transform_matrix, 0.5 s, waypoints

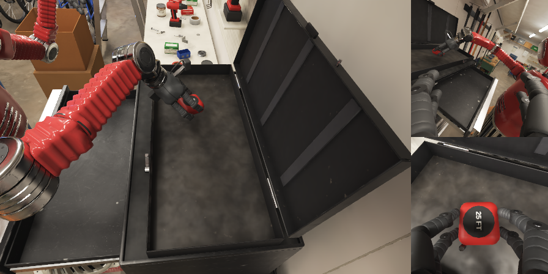R 658 28 172, 57 23 -79, 37 -93 0, 60, tips 18 -39 147, 18 37 146, -18 37 146, -18 -39 146. L 251 362 328, 34 -93 -10, -85 -35 39, 126, tips 18 74 147, 18 -74 147, -18 -74 147, -18 74 147. Camera 607 -525 684, 13 63 -77, 99 -11 7
right matrix: 0.737 0.370 0.565 0.658 0.291 -0.929 0.228 0.028 0.610 -0.004 -0.793 0.172; gripper: 0.060; thumb: 0.018 -0.039 0.147; index: 0.018 0.037 0.146; middle: -0.018 0.037 0.146; ring: -0.018 -0.039 0.146
left matrix: 0.399 -0.851 0.341 0.251 0.049 -0.351 -0.935 0.362 0.916 0.390 -0.098 0.328; gripper: 0.126; thumb: 0.018 0.074 0.147; index: 0.018 -0.074 0.147; middle: -0.018 -0.074 0.147; ring: -0.018 0.074 0.147

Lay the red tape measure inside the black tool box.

right matrix: 0.729 0.379 0.570 0.673 0.297 -0.925 0.235 0.029 0.617 -0.002 -0.787 0.125; gripper: 0.045; thumb: 0.018 -0.022 0.144; index: 0.018 0.012 0.141; middle: -0.018 0.012 0.141; ring: -0.018 -0.012 0.141
left matrix: 0.398 -0.852 0.340 0.250 0.049 -0.350 -0.935 0.362 0.916 0.389 -0.098 0.329
